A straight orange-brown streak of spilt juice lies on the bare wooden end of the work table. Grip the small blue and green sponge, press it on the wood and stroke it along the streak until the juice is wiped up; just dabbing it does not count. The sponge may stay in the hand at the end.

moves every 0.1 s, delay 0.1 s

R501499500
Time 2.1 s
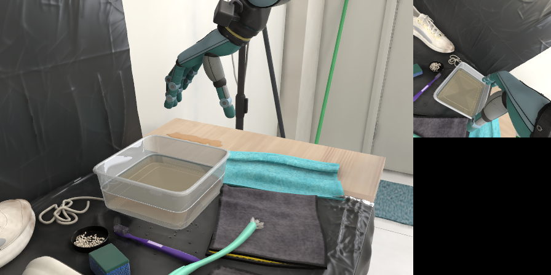C523 R494551421500600500411500547096t515488623i521606624m504606625r487607622l472604602e591442382

R498499495500498500500t500503501i500497501m500496500r500496500l500497501
R492499488500495500500t500507501i500493501m500493500r500493500l500495503
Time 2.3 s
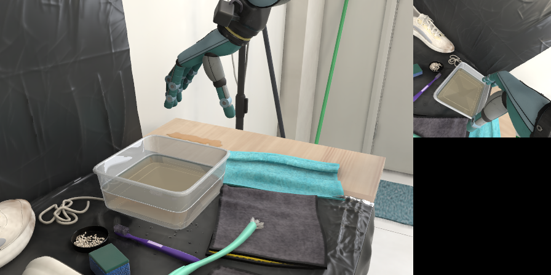C523 R494551421500600500411500546096t515488623i521606624m504606625r487607622l472604602e591442382

R485500478500490500500t500510501i500490501m500490500r500490500l500493504
R479500469500485500500t500511500i500490500m500489500r500490500l500494503
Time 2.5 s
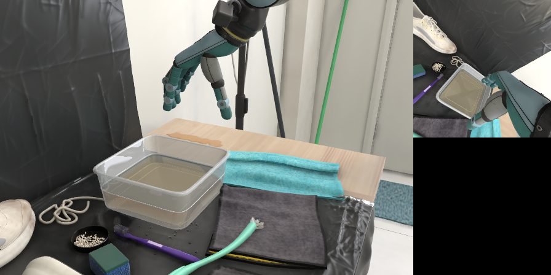C523 R493551419500600500410500543092t515493624i521600626m504601625r488601622l472601604e591442382

R477501464500481500500t500510500i500490500m500489500r500489500l501494503
R476502463500479500500t500502500i500499500m500499500r500494500l501495502
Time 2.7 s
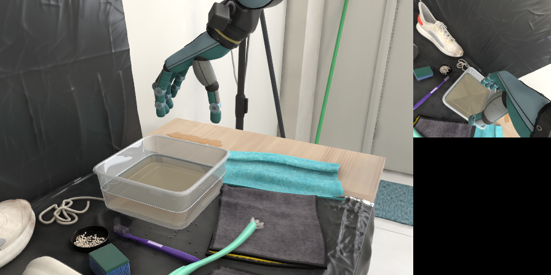C523 R489551413500600500406500535078t515500624i521593625m504594625r488594622l472596606e589442384

R476503465500478501500t500512500i500494500m500497500r500494500l500494502
R477505466499478501500t500503500i500499500r500499500l500501500
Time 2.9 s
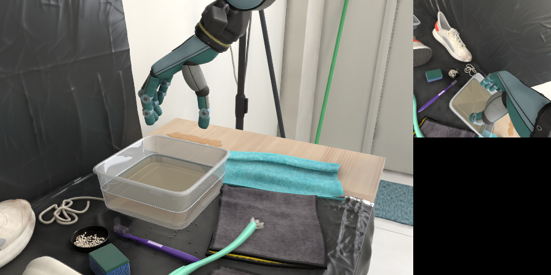C523 R484552407501600501402501522074t515502624i521591626m504592625r488590622l473593608e586441388

R478506467499478501500t500503500i500496500m500495500r500498500l500501500
R479507468499478500500t500505500i500497500m500498500l500498501
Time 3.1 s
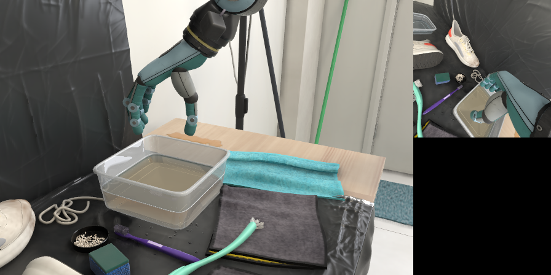C523 R480553401500600501400500509066t515508624i521588626m504590625r488588622l472593608e582441394

R479508469499477500500t501516499i500492500m500496500
R480510469499477500500t500499500i500501500m500499500l500499500
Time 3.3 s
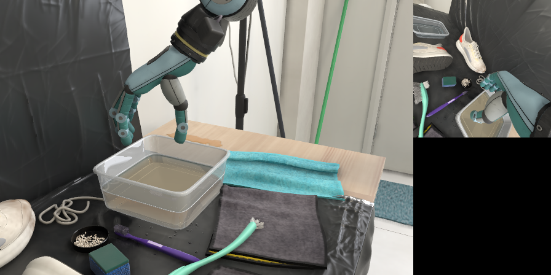C523 R476554395500600501400500496062t515510625i521586626m504588625r488588622l472591608e578441399

R480513469499478501500i500502500m500499500l500499500
R479516469499478501500
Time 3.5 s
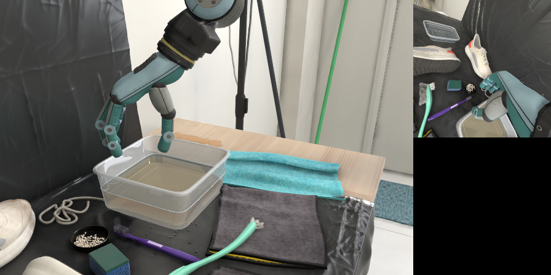C523 R472556390501600500402501482057t515514624i521585626m504587625r488588622l473589609e573443405

R479521469499478501500
R479525470499479500500
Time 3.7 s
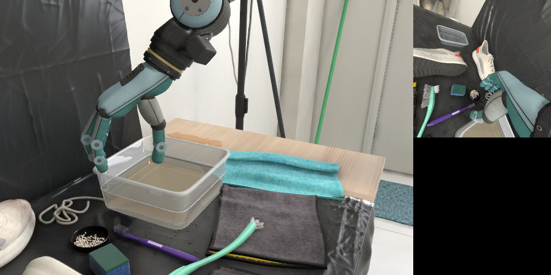C523 R469559384500600500405500469064t515508625i521587626m504587625r488588622l473586610e567446410

R483526474499482500500l499503499
R487524479499486500500
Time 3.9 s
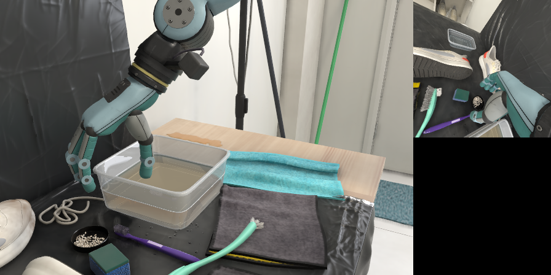C523 R465564379500600500410500457064t515507625i521587626m504587625r488588622l473586610e560450414

R492517487
R497509493500496500500l500503499
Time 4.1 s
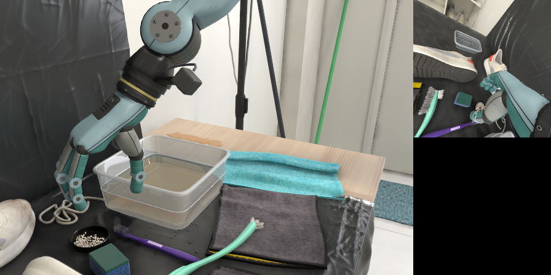C523 R463568376500600500413500450064t515507625i521587626m504587625r488588622l473586610e555455417

hold
hold
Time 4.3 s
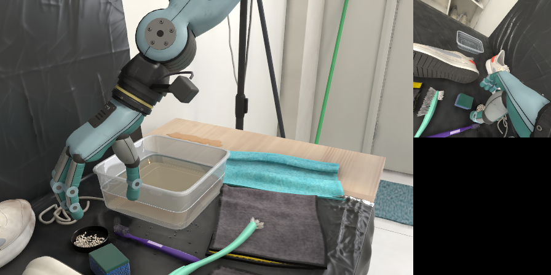C523 R462570375500600500414500448064t515507625i521587626m504587625r488588622l473586610e553457418

hold
hold
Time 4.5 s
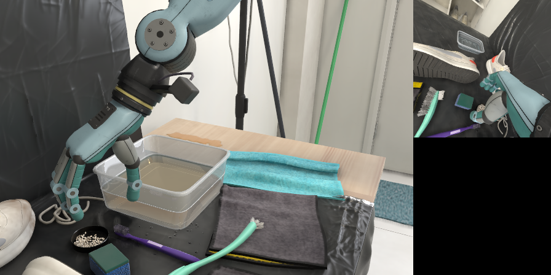C523 R462570375500600500414500448064t515507625i521587626m504587625r488588622l474586610e553458418

hold
R501498500
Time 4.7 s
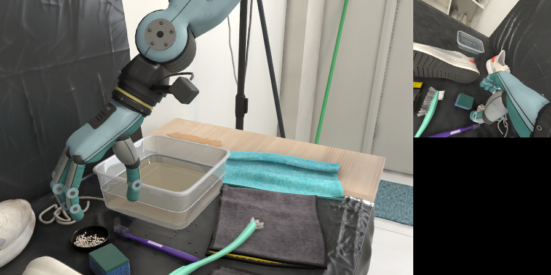C523 R462570375500600500414500448064t515507625i521587626m504587625r488588622l474586610e553458418

R502497500
hold
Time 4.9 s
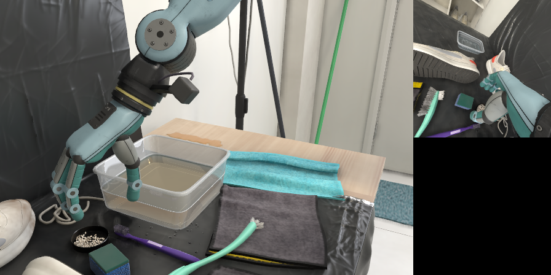C523 R462570375500600500414500448064t515507625i521587626m504587625r488588622l474586610e553458418

hold
hold
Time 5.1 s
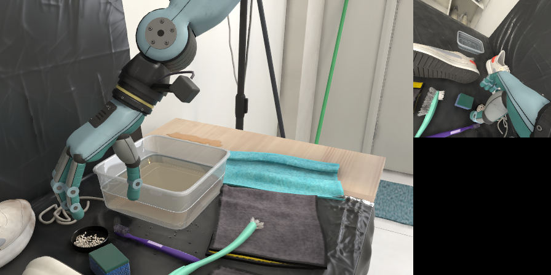C523 R462569375500600500414500448064t515507625i521587626m504587625r488588622l474586610e553457418

R501507497t500502500i500499500m500498500r500498500l499503499
R500517495m500499500l499501499
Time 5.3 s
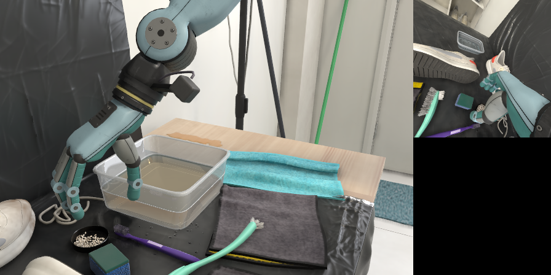C523 R462569375500600500414500448064t515507625i521587626m504587625r488588622l474586610e553457418

R500530494t500508500i500496500m500498500r500498500
R500538495t500501500i500498500l499503499
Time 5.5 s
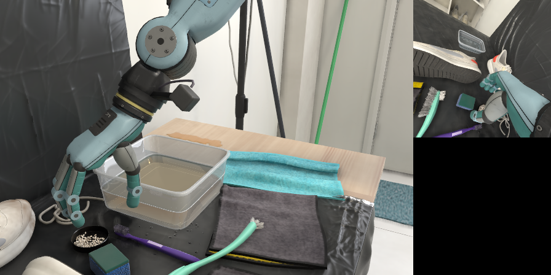C523 R462573374500600500414500448062t515509625i521586626m504586625r488586622l473584611e552459417

R500543497t500504500i500498500m500498500l499503499
R501543497499500501500t500497500i500501500m500499500l499504499
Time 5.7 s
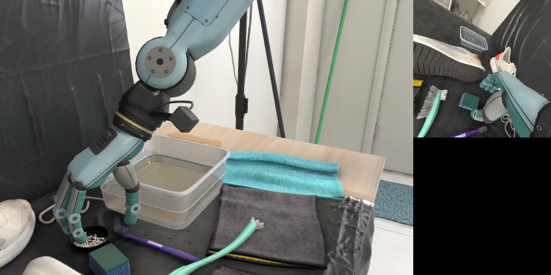C523 R462580373501600500415501448057t515512625i521584626m504585625r488585622l473584611e549463418

R501537499
R501528499m500501500
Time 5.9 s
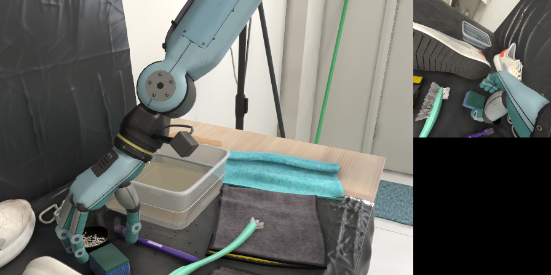C523 R462588372500600500414500448058t515511625i521584626m504584625r488585622l473584611e545468419

R501516500
Rl499503499
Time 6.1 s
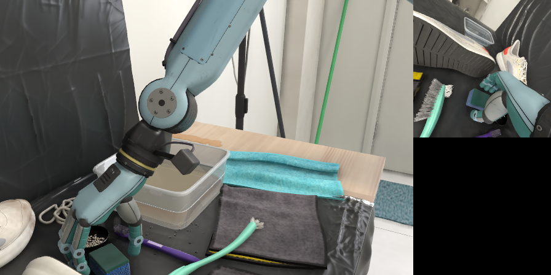C523 R462593372500600500414500448060t515510625i521585626m504584625r488585622l473586610e542472421

R501501500
hold
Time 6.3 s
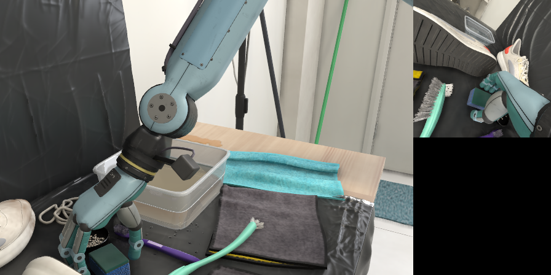C523 R462594372500600499414499448060t515510625i521585626m504585625r488585622l473586610e541473421

Rl500502499
Rt500501500i500499500m500498500r500498500l500504499
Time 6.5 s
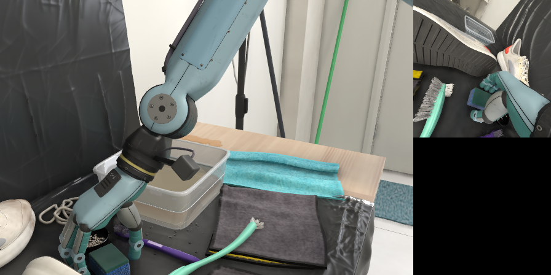C523 R462594372500600499414499448060t515510625i521585626m504585625r488585622l473585610e541473421

Rt500505500i500495500m500495500r500495500l500501499
Rt500508500i500492500m500491500r500492500l499497499
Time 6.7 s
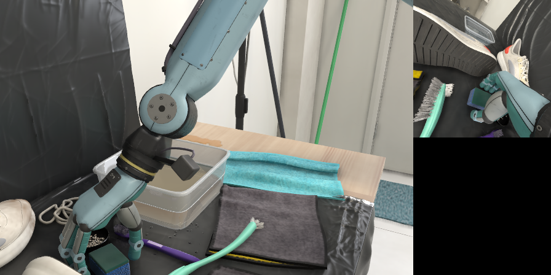C523 R462594372500600499414499448059t515510625i521584626m504584625r488584622l473586610e541473421

Rt500511500i500490500m500490500r500490500l500492499
Rt500511500i500489500m500489500r500489500l500490499
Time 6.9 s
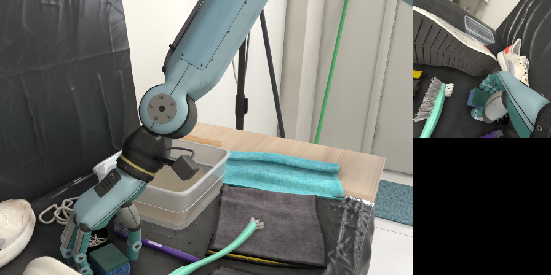C523 R462594372500600499414499448048t515515625i521579626m504578625r488579622l473583610e541473421

Rt500510500i500489500m500489500r500489500l500490500
Rt500510500i500489500m500488500r500489500l500490500
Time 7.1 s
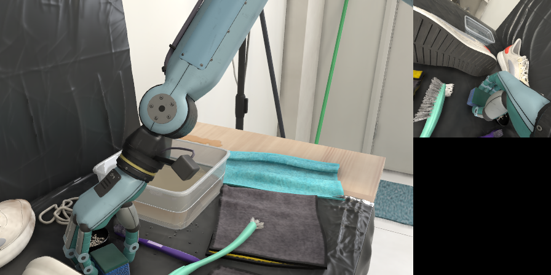C523 R462594372500600499414499448036t515521625i521572626m504572626r488572622l473577609e541473421

Rt500511500i500493500m500494500r500494500l500490500
Rt500503499i500493499m500493499r500494500l500495500
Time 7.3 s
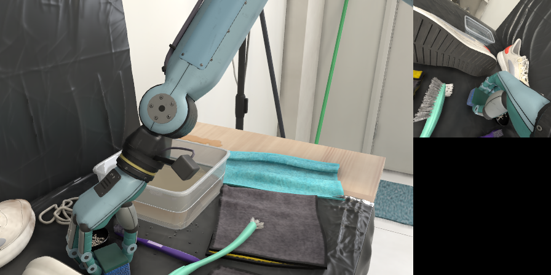C523 R462594372500600499414499448028t516524625i521567626m504566626r488566622l473570609e541473421

Rt500510497i500493498r500493500l500495500
Rt501522493i500486496m500491497r500491499l500494500
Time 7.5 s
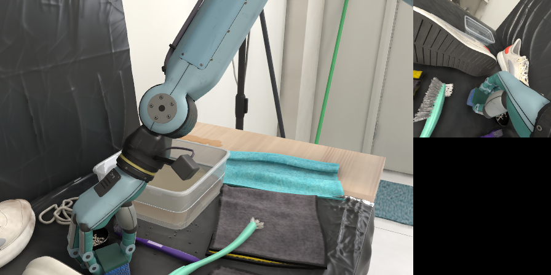C523 R462594372500600499414499448025t516524625i521565626m504564626r487564622l473567609e541473421

Rt502533488i499483494m500490496l500492500
R501497500
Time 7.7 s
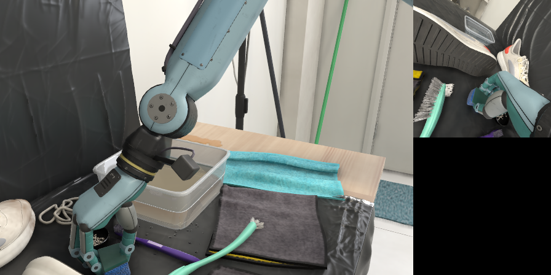C523 R462594372500600499414499448015t517531624i521560625m504561625r487559622l472562609e541473421

R501488500t501522491
R501476500t500517494i500489496m501495498r500498500
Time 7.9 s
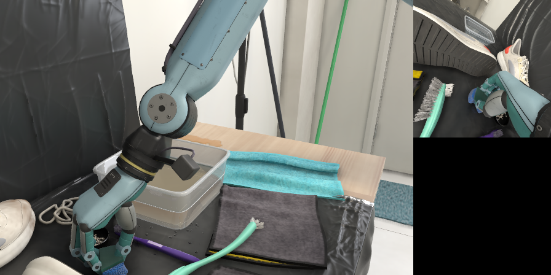C523 R462594372500600499414499448008t518537622i520560625m503560625r487558622l472559609e541473421

R501460501t500514495l500499500
R502447503500501500500t499512496i500490497r500497500l500498500
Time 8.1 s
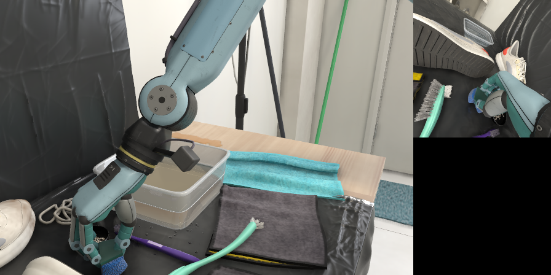C523 R462590372500600499414499448008t518536623i521560625m504560625r487557622l473558609e542471421

R505439510501504500500t499510497i499492498m500496499e533458486
R508437517500507500500t498508498i499493498e538456486
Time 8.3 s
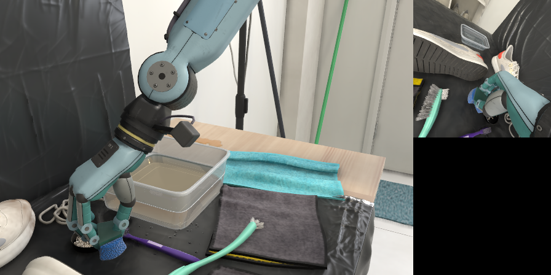C523 R462580373500600499414499449009t518535623i521560625m504560625r487557622l472557609e546466420

R513442528500510500500t498507498i500493498m500497499l500499500e540457492
R516450539500511500500t498506499i500494499r500497499
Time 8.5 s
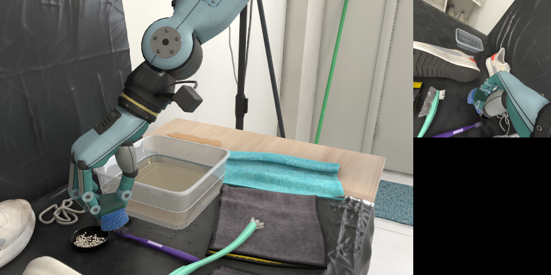C523 R463569376499600500412499453012t517533624i520560625m504560625r487556622l472556609e553458417

R521462549500513500500t498505499i500495499m500498500
R524473555501514500500t498504499i500496499
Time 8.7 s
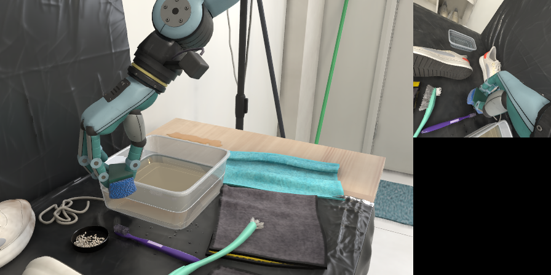C523 R466561383499600499409499459014t517531625i521560626m504560625r487555622l472556609e559451417

R525484559501515499500l500499500
R525491561501515499500t498505499
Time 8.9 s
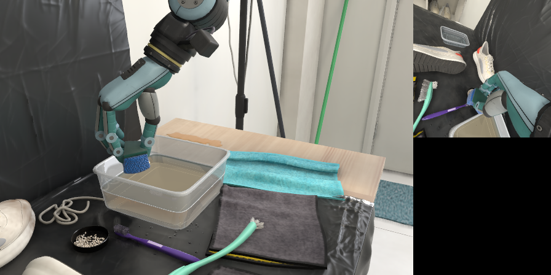C523 R470557393499600500406499467016t517529625i521560626m504560626r487555622l472556609e565445420

R526496562500516499500i500497499
R526498562500516500500t499505499
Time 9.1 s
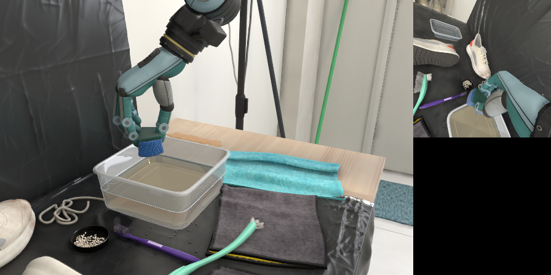C523 R475556404500600500403500476017t516528625i521560626m504560626r487555622l472555609e570441423

R527499562500516500500
R526499562500516500500
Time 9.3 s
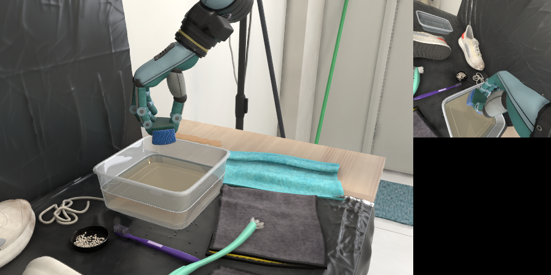C523 R479556415500600500401500486018t517527625i521560626m504560626r487555622l472555609e573438428

R526499563501517500500
R526499562501517500500
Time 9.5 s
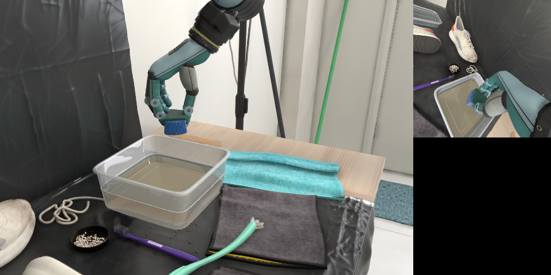C523 R483556426500600499400500496018t517527625i521560626m504560626r487555622l472555609e576436432

R527499561500517499500
R526499562500517500500
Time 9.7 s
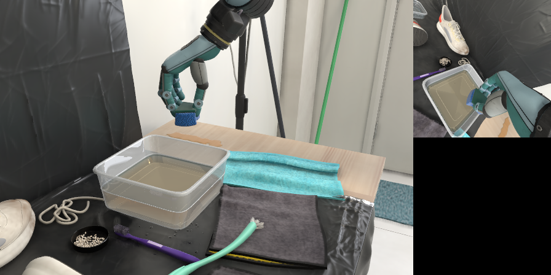C523 R488556436500600500400500506018t517527625i521560626m504560626r487555622l472555609e579434435

R526499562500516500500t498506499
R526499562501515500500
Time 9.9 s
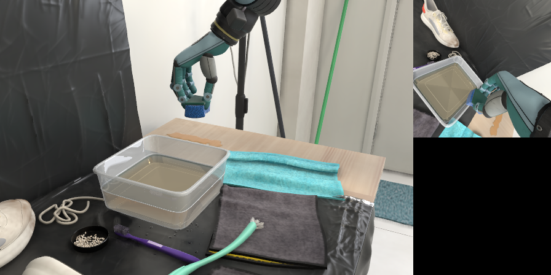C523 R492556447500600499401500516018t517527625i521560626m504560626r487555622l472555609e582433439

R526500562501515499500
R526502562501514499500
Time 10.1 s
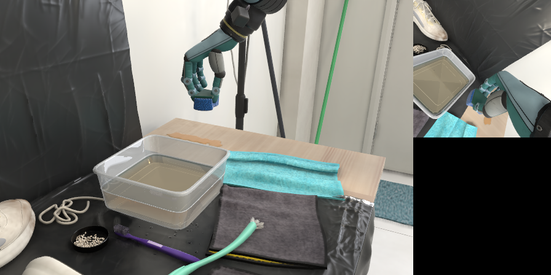C523 R497556458500600500403500525019t516526626i521560626m504560626r487555622l472555609e585432443

R526507561500513500500
R525513559500512500500
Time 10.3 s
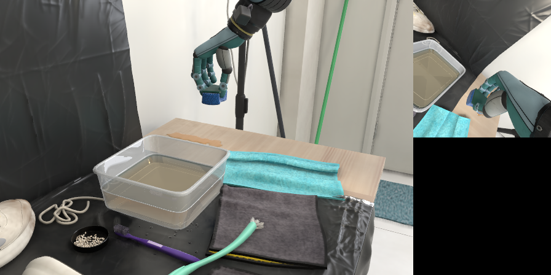C523 R501556469500600500406500534019t516526626i521560626m504560626r487555622l472555609e586431446

R522524552500510500500e500511547
R519533542500508500500
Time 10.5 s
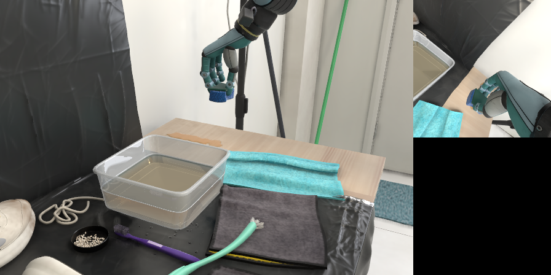C523 R505559479500600500409500540019t516526626i521560626m504560626r487555622l472555609e588432452

R513536528
R507530515
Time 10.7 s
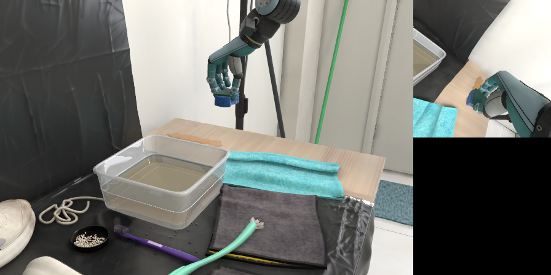C523 R509565487500600500410500544019t516526626i521560626m504560626r487555622l472555609e587434461

R502519505
hold
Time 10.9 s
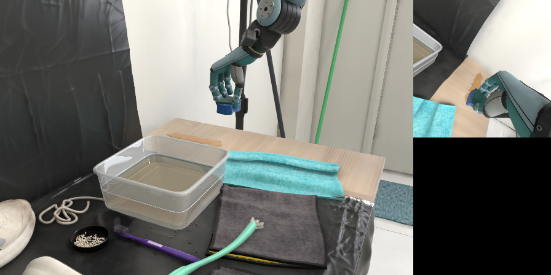C523 R510571489500600500411500545019t516526626i521560626m504560626r487555622l472555609e585437468

hold
R501499499
